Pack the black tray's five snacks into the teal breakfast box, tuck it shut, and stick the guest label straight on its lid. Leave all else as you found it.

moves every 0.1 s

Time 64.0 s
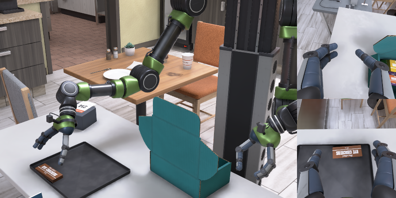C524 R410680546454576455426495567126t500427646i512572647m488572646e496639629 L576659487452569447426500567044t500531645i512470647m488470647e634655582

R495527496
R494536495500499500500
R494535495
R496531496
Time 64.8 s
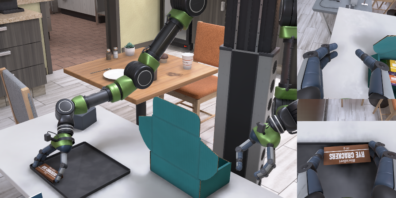C524 R407698543454576455426495567110t500435646i512561647m488564646e491634625 L576659487452569447426500567044t500531645i512470647m488470647e634655582

Rt500503502i500500501m500497502
Rt500508503i500497502m500492503
Rt500511502i500493501m500491502
Ri500494501m500491502
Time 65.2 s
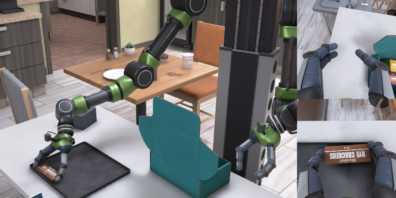C524 R407698543454576455426495567107t500437647i512559648m488564647e491634625 L576659487452569447426500567044t500531645i512470647m488470647e634655582

Rm500490501
R501493502t500509501i500497500m500488501
R502480502
R507463505i500498500m500487502
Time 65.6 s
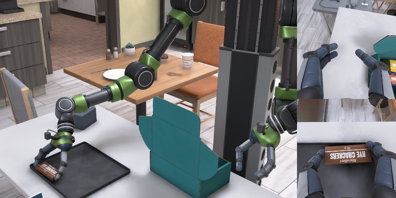C524 R407695543454577455426495567105t500438647i512556648m488565646e492635626 L576659487452569447426500567044t500531645i512470647m488470647e634655582

R516448511t500509501i500497500m500485502
R526445518500501500500
R534450524
R541463528
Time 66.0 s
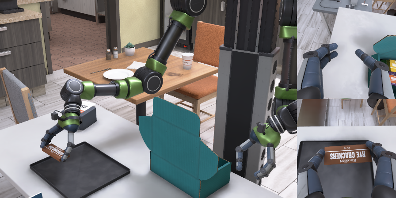C524 R416677549454576455426495567105t500438646i512555648m488564646e500642631 L576659487452569447426500567044t500531645i512470647m488470647e634655582

R548477533500501500500
R553487537
R557493540500502500500
R558495541
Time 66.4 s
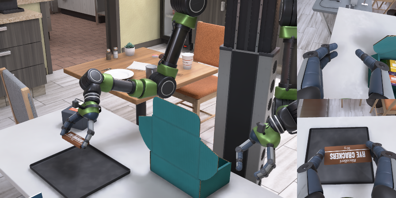C524 R431673560453576456427495568105t500438646i512555648m488564646e515651641 L576659487452569447426500567044t500531645i512470647m488470647e634655582

R559497541
R558497540500501500500
R559497539
R558497536500501500500
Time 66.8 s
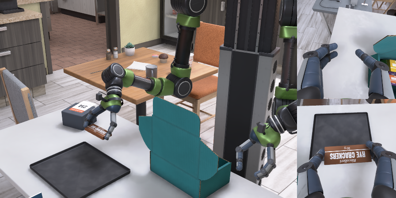C524 R451672574452576457428494569105t500438646i512555648m488564646e534657653 L576659487452569447426500567044t500531645i512470647m488470647e634655582

R558497531500501500500
R557498525500501500500
R557498518500501499500
R556499511500502499500
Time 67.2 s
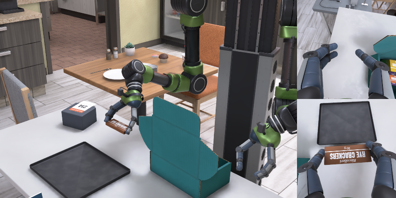C524 R473671584451576457429494571105t500438646i512555648m488564646e552657664 L576659487452569447426500567044t500531645i512470647m488470647e634655582

R556499505
R555500498500501500500
R555500492500501500500
R554501484
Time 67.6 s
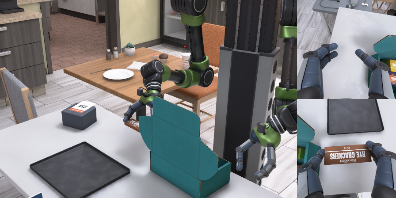C524 R491671583450577459431494572105t500438646i512555648m488564646e562654677 L576659487452569447426500567044t500531645i512470647m488470647e634655581

R554501477500501500500
R553502470
R553502464499501500500
R553503459
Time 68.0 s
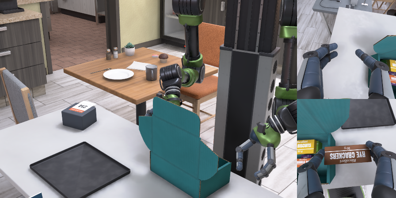C524 R509672572449576460432493573105t500438646i512555648m488564646e555653685 L576659487452569447426500567044t500531645i512470647m488470647e634655581

R553502456499501499500
R553503454
R553502454500501499500
R554503454
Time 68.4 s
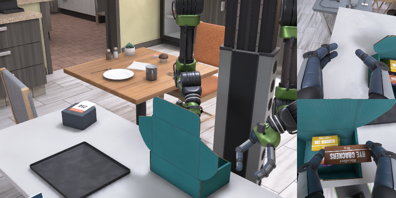C524 R527673556449577461433494574105t500438646i512555648m488564646e544656676 L576659487452569447426500567044t500531645i512470647m488470647e634655581

R554502454499501500500
R544502463
R527500478
hold
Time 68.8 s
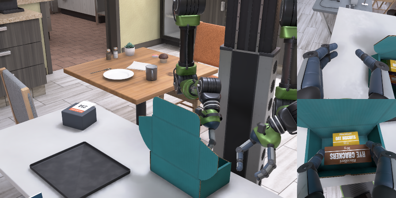C524 R541674544448576461434494575105t500438646i512555648m488564646e543658661 L576659486452569447426500567044t500531645i512470647m488470647e634655582

hold
hold
hold
R500500501
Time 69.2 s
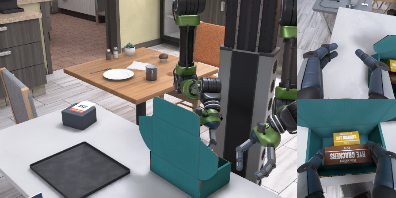C524 R541674545449576460434494575105t500438646i512555648m488564646e543658661 L576659487452569447426500567044t500531645i512470647m488470647e634655582

hold
hold
R500500502
hold
hold
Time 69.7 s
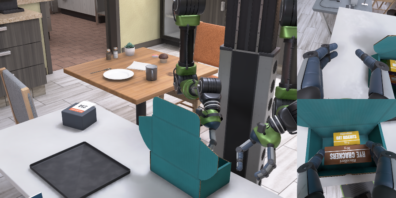C524 R541674545449576460434494575105t500438646i512555648m488564646e543658661 L576659487452569447426500567044t500531645i512470647m488470647e634655581

hold
R499513500
R498526499
R497535499
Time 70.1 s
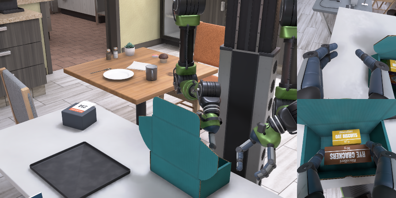C524 R541678544449576460434494575105t500438646i512555648m488564646e543658662 L576659487452569447426500567044t500531645i512470647m488470647e634655581

R497533499
R498527500
R499520500t500507501i500498500m500489502
R500511501t500502500i500499500m500496501
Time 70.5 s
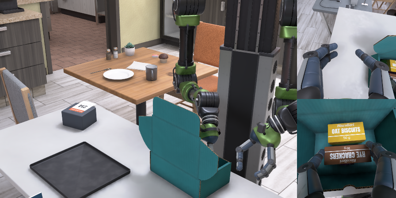C524 R540688544449576460434494575105t500437646i512555648m488564646e543657663 L576659487452569447426500567044t500531645i512470647m488470647e634655581

Rt500499500i500501500m500501500
Rt500498500i500503500m500502500
Rt500497500i500504500m500503500
Rt500496500i500505500m500504500
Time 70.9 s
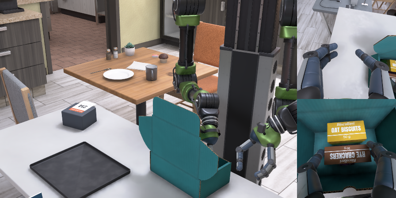C524 R540689544449576460434494575111t500434646i512558648m488567646e543657664 L576659487452569447426500567044t500531645i512470647m488470647e634655581

Rt500495500i500510499m500504500
Rt500496500i500510499
Rt500497500i500508499
Rm500500501
Ri500502499
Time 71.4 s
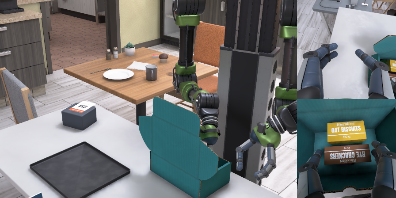C524 R540689544449576460434494575124t500429646i512569647m488571646e543657664 L576659487452569447426500567044t500531645i512470647m488470647e634655581

hold
hold
Ri500501500
hold
R500499501
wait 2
R500497501 L500498501
R500492501e500493499 L500492501e500493499
R500484501e500485499 L500484501e500485500
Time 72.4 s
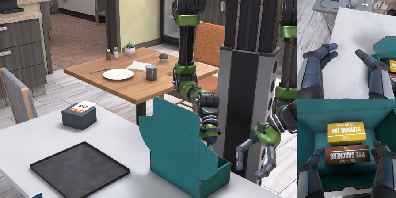C524 R540688544449576460434494575125t500428646i512571647m488571647e543657664 L576658487452569447426500567044t500531645i512470647m488470647e634655581

R500476501e500477499 L500475501e500477499
R500469501e500474499 L500469502e499474498
R500468501e500474498 L500468502e499473497
R500470501e500474499 L500470502e499474498
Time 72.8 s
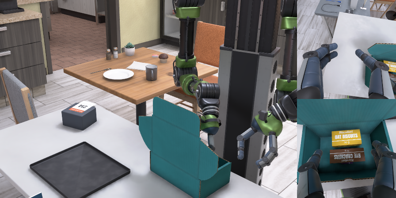C524 R540678544449576460434494575125t500428646i512571647m488571647e543649663 L576648487452569446426500567044t500531645i512470647m488470647e633647581

R500473501e500474499 L500474501e500474499
R500475501e500474499 L500475501e500474500
R500474501e500474499 L500474501e500474499
R500474501e500474499 L500473501e500474499
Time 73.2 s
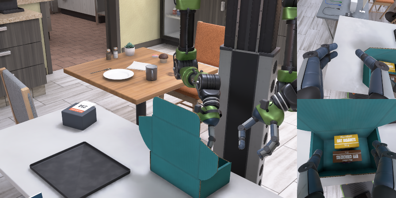C524 R540670544449576460434494575125t500428646i512571647m488571647e543640663 L576640487452569447426500567044t500531645i512470647m488470647e633638581

R500474501e500474500 L500474502e500474500
R501474501e500474499 L500474502e500474500
R500476501e500474500 L500476502e500474501
R500482502e500476501 L500481501e500476502
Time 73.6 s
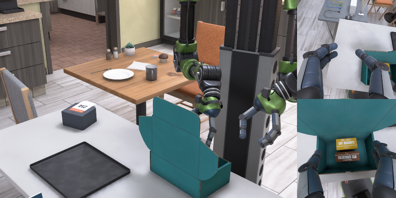C524 R540660544449576460434494575125t500428646i512571647m488571647e543631663 L576630487452569447426500567044t500531645i512470647m488470647e633629581

R500490502
hold
hold
hold
hold
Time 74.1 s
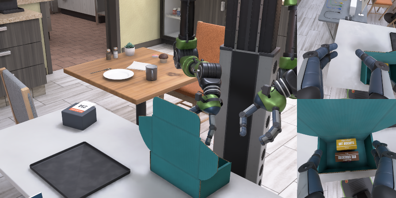C524 R540659544449576460434494575125t500428646i512571647m488571647e543627664 L576629487452569447426500567044t500531645i512470647m488470647e634625582

hold
B496503497
R500499501 B487512488
B476523477
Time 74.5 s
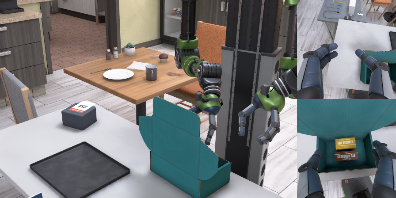C524 R541659546448577462435495576125t500428646i512571647m488571647e546627665 L575629488451570448427500569044t500531645i512470647m488470647e635625582

R505497502500500500500 B466533468
B461538464
B461538464
B466532469
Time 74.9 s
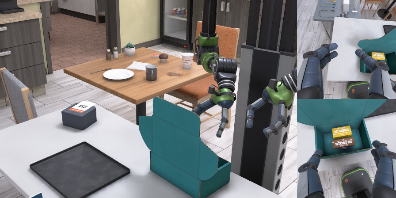C524 R555658559444576467443495582125t500428646i512571647m488571647e568627676 L583628498445569453435500576044t500531645i512470647m488470647e649625584

B476523477
B488511488
hold
hold
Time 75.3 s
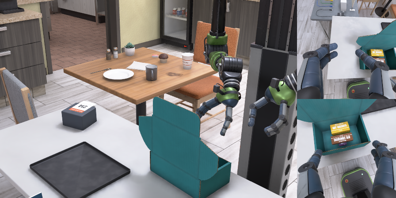C524 R557659561444576469446495584125t500428646i512571647m488571647e578627679 L583629499444569455437500578044t500531645i512470647m488470647e655625584

hold
hold
hold
hold
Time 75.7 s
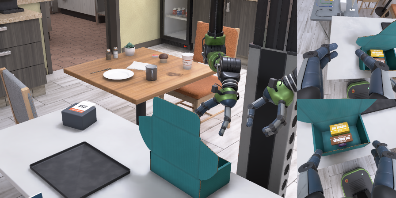C524 R557659561444577469446495584125t500428646i512571647m488571647e578627679 L583629499444569455437500578044t500531645i512470647m488470647e655625584

hold
hold
hold
hold
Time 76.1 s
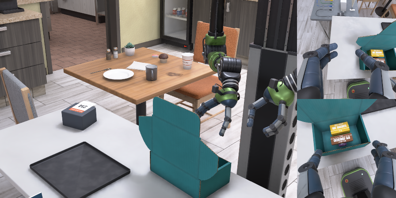C524 R557659561444577469446495584125t500428646i512571647m488571647e578628679 L583629499444569455437500578044t500531645i512470647m488470647e655625584

hold
hold
R483500505497494502500t500506500i500494500m500494500 L491515503499506503500
R465502508495488503500t500512500i500489500m500489500 L480531505497512505500
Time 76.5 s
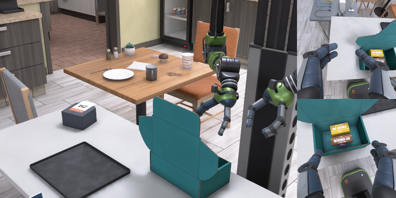C524 R554659562444576466443495582118t500432646i512567647m488567647e578627680 L582631499441568456440500580044t500531645i512470647m488470647e655625584

R449503512493483504500t500511500i500489500m500489500 L472544506496517507500
R446502512492482504500t500511499i500490499m500490499 L469546507496518508500
R445502513491482505500t500511500i500489500m500490500 L470547507496519508500
R446502512491482505500t500511500i500489500m500489500 L470547507496519508500
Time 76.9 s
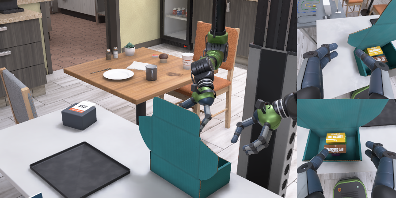C524 R538660565449571451429498571092t500445645i512554647m488555647e582627686 L572645501429561465456499590044t500531645i512470647m488470647e654625583

R447502511491482505500t500512500i500488500m500488500 L471547507496519508500
R447501511491482505500t500511500i500489500m500489500 L472544506497517508500
R447501511491482505500t500512500i500488500m500489500 L481531505498512505500
R446501511492482505500t500512500i500488500m500488500 L490516503
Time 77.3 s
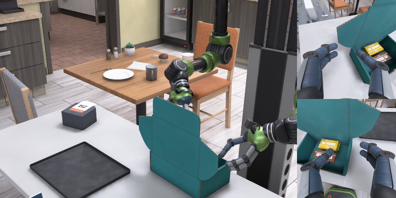C524 R518661568460561432414501552061t500461646i512539647m488540647e584627681 L562661503418553480476500597044t500531645i512470647m488470647e650623576

R446501511492482505500t500506500i500489500m500489500
R449501511492483505500t500504499i500497499m500497499
R464501509494488504500t500503500i500497500m500497500
Rt500503500i500498500m500498500
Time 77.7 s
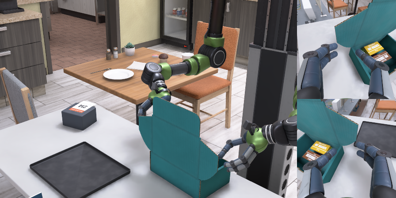C524 R503661571470553421407500536049t500467645i512532646m488533646e574627671 L562661504418553480476500597044t500531645i512470647m488470647e649622575

R495499502t500507499i500494499m500494499
Rt500502500i500499500m500499500
Rt500499500m500499500
hold
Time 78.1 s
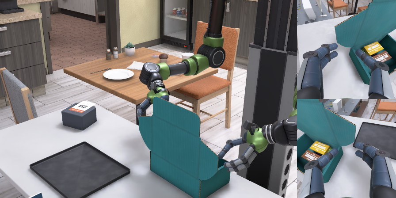C524 R502661571470553420406500535043t500470645i512530646m488530646e573627671 L562661504418553480476500597044t500531645i512470647m488470647e649622575

R496500496t500499500 L496499496
R488500488 L487499489
R481500481 L480499481
R477500476 L476500478
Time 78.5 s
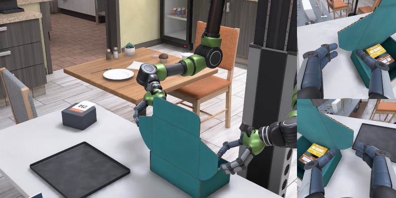C524 R497662567470553420406500535044t500469645i512530646m488530646e569627668 L557661499418553480476500597044t500531645i512470647m488470647e647621571

R483500476500501500500 L477499483
R495499478 L479499497
R507499483500503500500 L483499509500497500500
R513498486500505500500 L487498515499494501500
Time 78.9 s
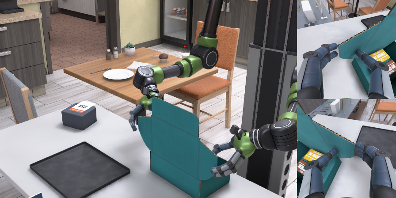C524 R495662559469553421407500537044t500469645i512530646m488530646e564626664 L550662498418553479475500597044t500531645i512470647m488470647e642618566

R515499491500510500500 L492498516499490501500
R514499495500515500500 L497499515500485500500
R512500500500519500500 L501500513500481500500
R512499502500521500500 L503500512500479500500
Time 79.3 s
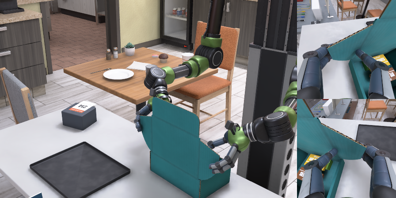C524 R499662557456553428415500552044t500469645i512530646m488531647e570627667 L549662502423553465458500591045t500531645i512470647m488469647e645622576

R512499503500522500500 L503499512500478501500m500501499
R512499502499522501500 L503499512500478501500m500502499
R513499501499522501500m500497500 L503499513499478502500m500503499
R514499501498522502500t500498501m500496500 L502499513498478502500t500502501m500504499
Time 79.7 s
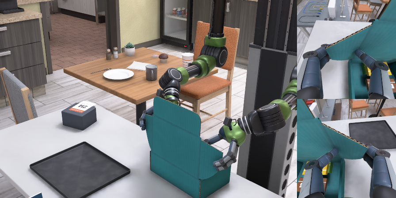C524 R502662558438553442431499572044t500470645i512530647m488533647e576628672 L550662505434553446436500577045t500530645i512470647m488466647e651626588

R515499500498520502500t500507501i500492500m500499500 L502499515498480502500t500501501i500508500m500501500
R516499500498517502500t500511500i500488500 L501498516498483502500i500512500m500501500
R518498498497511502500t500513500i500488500 L501498519498489503500i500512500m500501500
R521498497497505503500t500504500i500499500 L500499521497495503500t500494498i500502499m500505499
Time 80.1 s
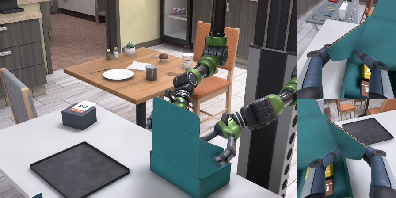C524 R508661558428550453445500584030t500481646i512523647m488533647e579628675 L551661510444550434423500564041t500530646i512477647m488467647e656627596

R522499495497499503500t500503498i500497498m500494499 L498500522497501503500t500488496i500505497m500509498
R522500494498495503500t500507496i500493497m500490498 L497501522497505502500t500483494i500508496m500513497
R521501494498490504500t500511494i500489496m500488497 L496501522497510503500t500488496m500510498
R519502494497485504500 L496502521496515504500t500490498i500510498m500512498
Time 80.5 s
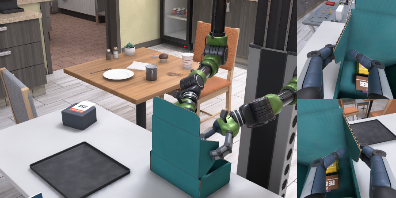C524 R515662556429546447440500580015t500489641i512520645m488524645e580628678 L549661517438546436428500569018t500514640i512481645m488477644e659627600

R515502495497485504500t500508497i500488497m500490498 L497501516496515504500i500509498m500509499
Rt500505499m500493499 L498501510t500495500i500510498m500507499
Rt500504500i500490498m500495499 Lt500495499i500511497m500506499
Rt500503500i500490498m500496500 Lt500495499m500505499
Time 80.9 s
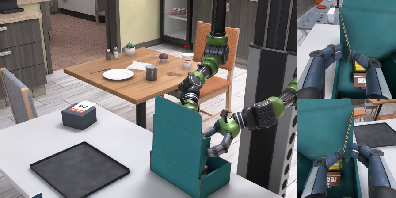C524 R517662555434543438432500573004t500495640i512516645m488516643e580627679 L548662520430542442436500577006t500508640i512485644m488485643e659628600

Rt500504500m500496500 Lt500499501i500508499m500502501
Rt500504499i500489497 L501499501t500497500i500509498m500503500
Rt500505498i500488496m500496499 Li500510497
Rt500506498i500487496 Lt500494498i500512496m500504499
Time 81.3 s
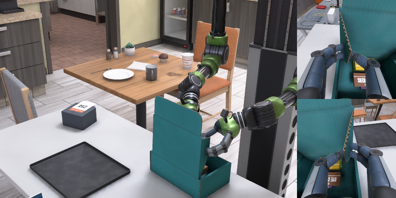C524 R518662555434543438432500573001t500496640i512516646m488513644e580627679 L548662520430542442436500577002t500507641i512486645m488489644e659628600

Lm500504499
Ri500487496 Lt500494498i500513496
Ri500486495m500497499 Lm500504499
R501500500t500506497 Li500514495
R501500501500499501500 L501500501500501500500t500493497
R501502504499498502500 L505502499499502500500
